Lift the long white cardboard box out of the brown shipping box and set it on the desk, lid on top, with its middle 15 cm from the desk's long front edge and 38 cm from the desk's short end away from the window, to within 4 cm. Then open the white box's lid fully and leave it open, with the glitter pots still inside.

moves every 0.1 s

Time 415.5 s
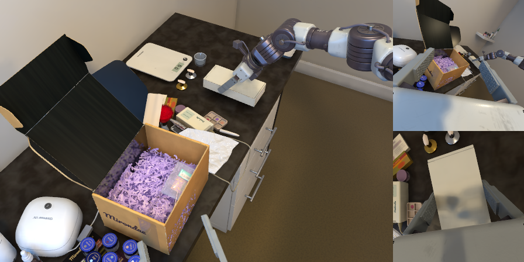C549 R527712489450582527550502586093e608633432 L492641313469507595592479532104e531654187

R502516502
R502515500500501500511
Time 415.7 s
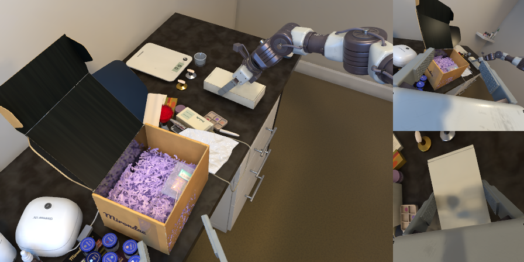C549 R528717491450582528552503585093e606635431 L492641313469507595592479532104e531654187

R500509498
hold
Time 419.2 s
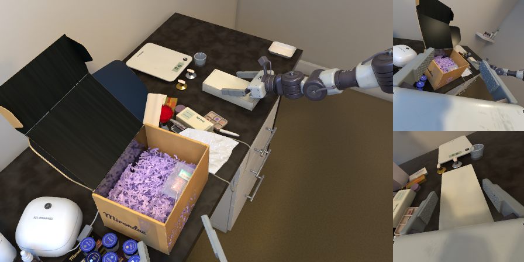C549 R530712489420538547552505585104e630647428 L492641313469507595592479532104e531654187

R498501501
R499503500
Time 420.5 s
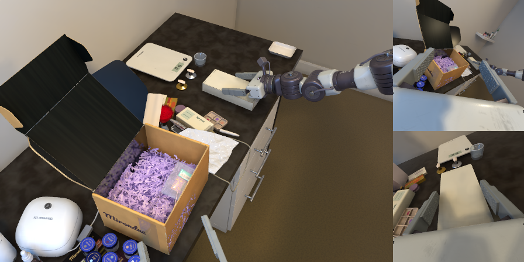C549 R530713490420538547552504585093e629648428 L492641313469507595592479532104e531655187

R501500499498500503500
R501499499496500505500
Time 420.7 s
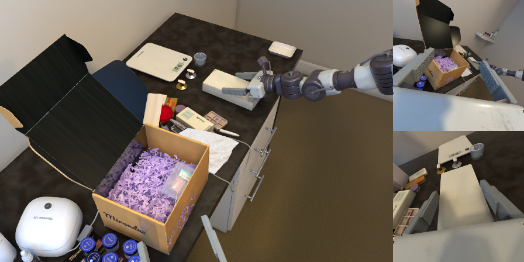C549 R530713490420538546552506585093e629648428 L492641313469507595592479532104e531655187

R501499498496500506500
R501499498495500508500
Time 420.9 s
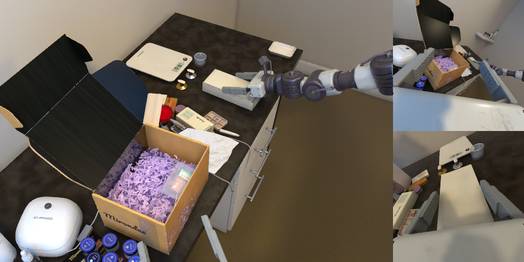C549 R530712490418536545552511585093e629648428 L492641313469507595592479532104e531655187

R501498499494500508500
R501498499493500509500
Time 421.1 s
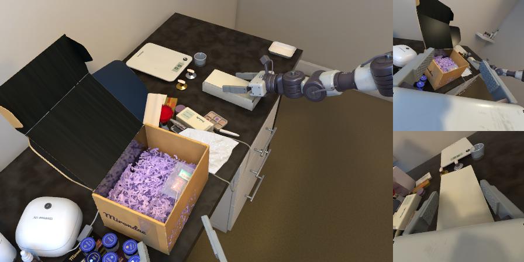C549 R530711490417534544551517584093e630649427 L492641313469507595592479532104e531654187

R501497499492500510500
R502497499491500512500
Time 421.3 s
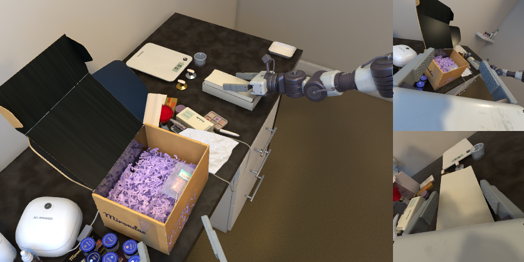C549 R530710490415532542550525583094e630650427 L492641313469507595592479532104e531655187

R502496500491500512500
R501496500489500512500
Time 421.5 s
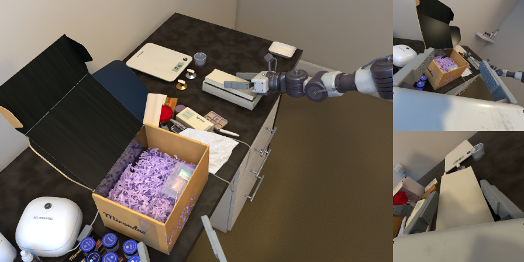C549 R531709491413529540548534581095e630651426 L492641313469507595592479532104e531655187

R501497499489500511510
R500499498493500508500
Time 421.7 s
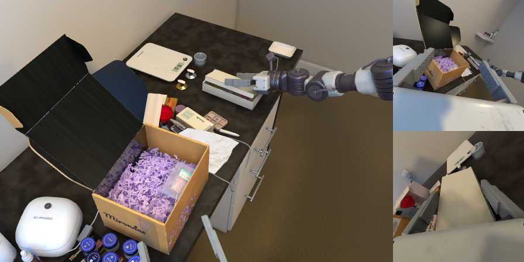C549 R531709491411527538546543578098e630652426 L492641313469507595592479532104e531655187

hold
hold
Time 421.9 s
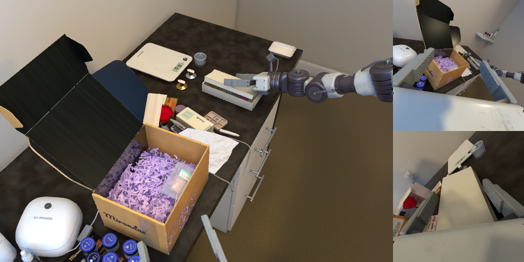C549 R531709491411526538546544577104e630653426 L492641313469507595592479532104e531655187

R500499499
hold
R500499499500500501500
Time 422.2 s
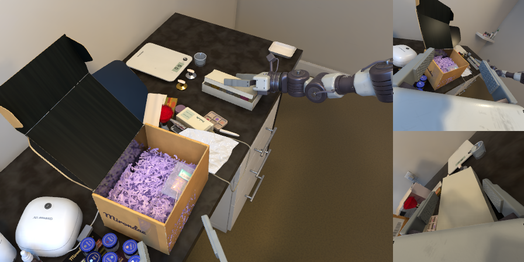C549 R531709491411525538545545577104e630653425 L492641313469507595592479532104e531654187

hold
hold
R500500497501498494500
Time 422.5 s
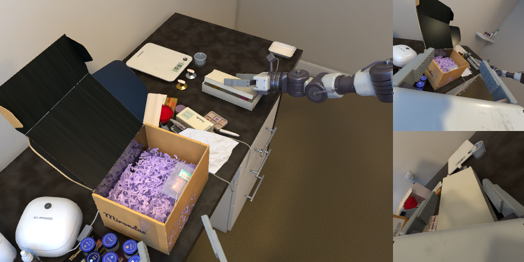C549 R531709491411526537545544577104e630653425 L492641313469507595592479532104e531654187

R501500496502497488500
R502499496503496485500
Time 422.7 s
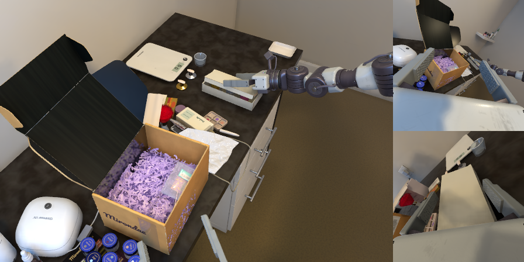C549 R530709490412532536547540579104e631649427 L491641313469507595592479532104e531654187

R503499496503495484500
R503498496502495483500
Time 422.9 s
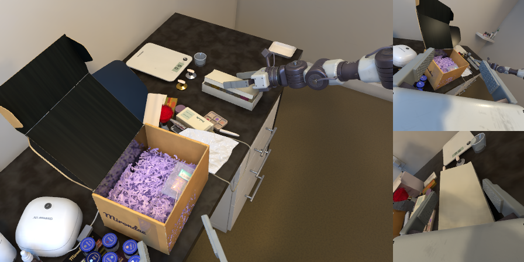C549 R531709489416543534549531582104e631644429 L492641313469507595592479532104e531655187

R504499496503496483500
R504499496505497485500
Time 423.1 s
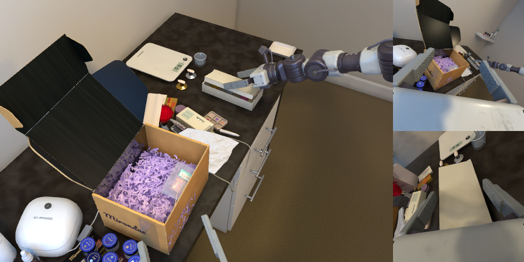C549 R532709488421552533550523584104e631640431 L492641313469507595592479532104e531654187

R503500497507497487500
R501498498511499489500
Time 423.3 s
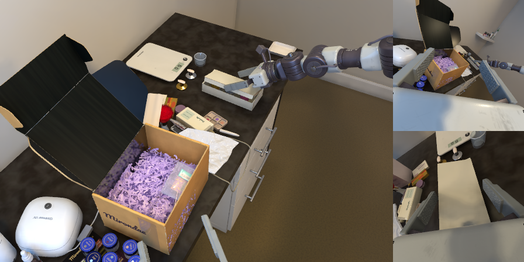C549 R532709488425557535550514586104e631637431 L492641313469507595592479532104e531655187

R500499498513500490500
R500499498514500491500
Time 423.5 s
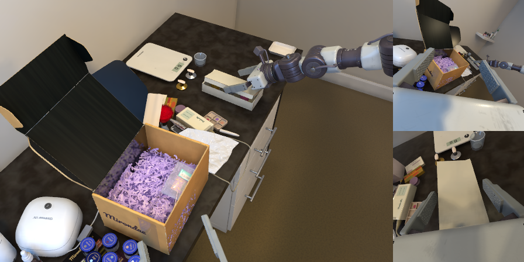C549 R532709488428557539551505586104e631636432 L492641313469507595592479532104e531655187

R501498499515500491500
R502495501516500491500
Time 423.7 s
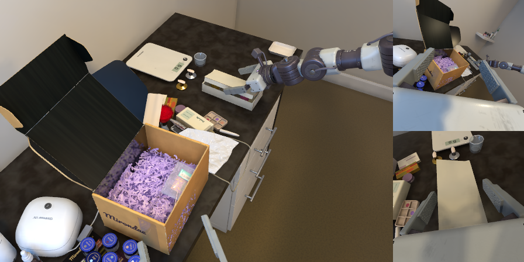C549 R532709488433557547550489586104e631636432 L492641313469507595592479532104e531654187

R502491503516500491500
R502489502516500490500
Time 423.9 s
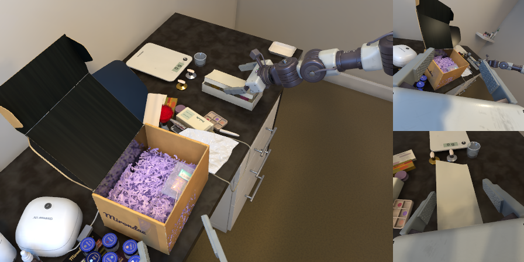C549 R533707489436556553549476584104e631636432 L492641313469507595592479532104e531654187

R501488500516500490500
R500485499515500492500
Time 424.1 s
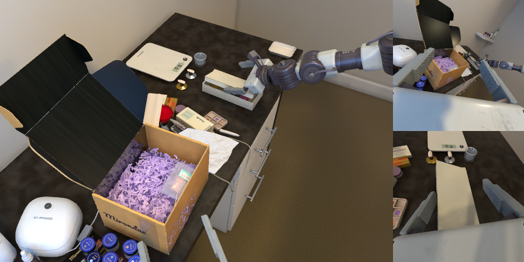C549 R533705489440554560547463580104e631635432 L492641313469507595592479532104e531654187

R500482500513500494500
R502480502510500496500
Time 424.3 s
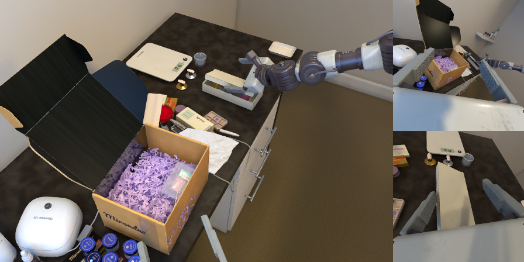C549 R533701489442551564545454577104e631635432 L492641313469507595592479532104e531654187

R504479504506501498500
R508478508501503502500
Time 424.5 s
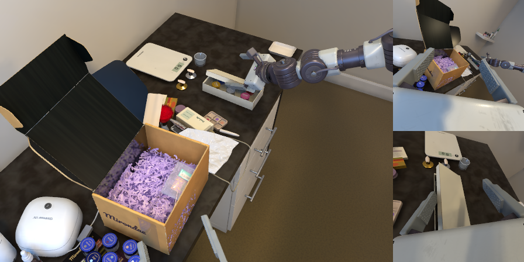C549 R533698490443549566545452575104e632633432 L492641313469507595592479532104e531654187

R512478512495506506500
R516480516491508509500
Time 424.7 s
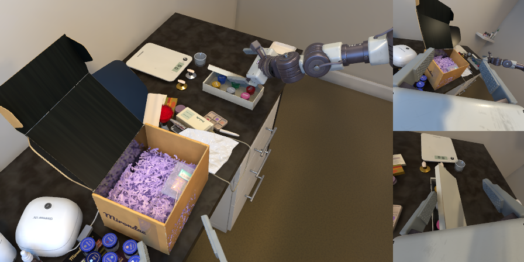C549 R536693493444549567551457575104e634631433 L492641313469507595592479532104e531654187

R518482520489510511500
R520488522488511512500
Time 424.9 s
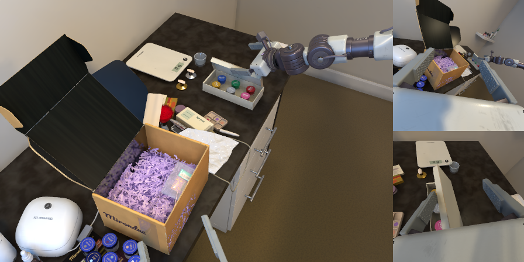C549 R540690498445550567560468574104e636629433 L492641313469507595592479532104e531654187

R521492523488511511500
R522497524488511511500
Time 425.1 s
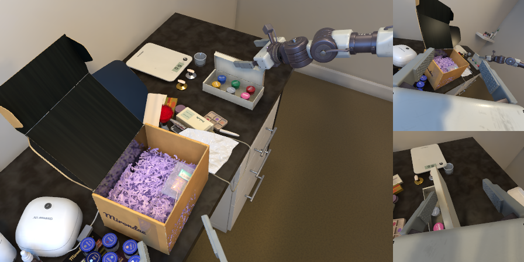C549 R544689503446552566567479571104e638628433 L492641313469507595592479532104e531654187

R522500524488511512500
R522506524490511511500
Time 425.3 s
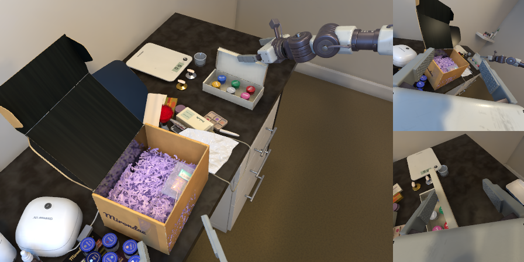C549 R548689508447553566574491567104e639628433 L492641313469507595592479532104e531654187

R521510524493511509500e496502500
R520514523496511506500
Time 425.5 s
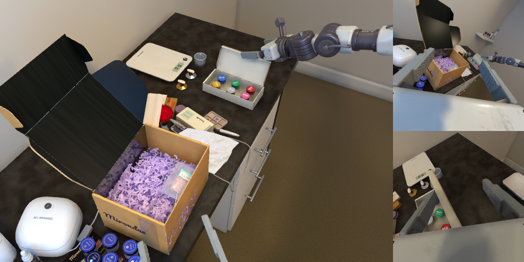C549 R553692513449553568579499561104e639628433 L492641313469507595592479532104e531654187

R519515522499511503500
R517516517500510500500
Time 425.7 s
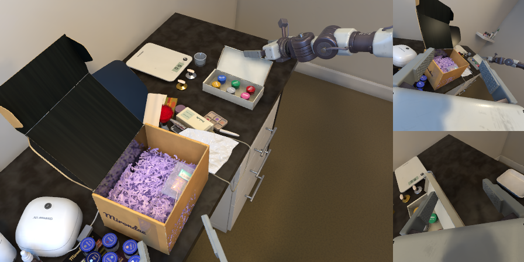C549 R555695517452553570583501556104e637630433 L492641313469507595592479532104e531654187

R513515513500508499500
R508508507500505500500
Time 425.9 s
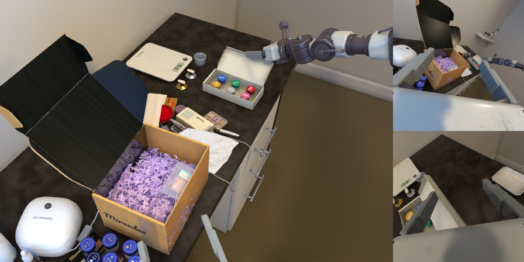C549 R558699521457553573586500550104e635632433 L492641313469507595592479532104e531654187

hold
hold
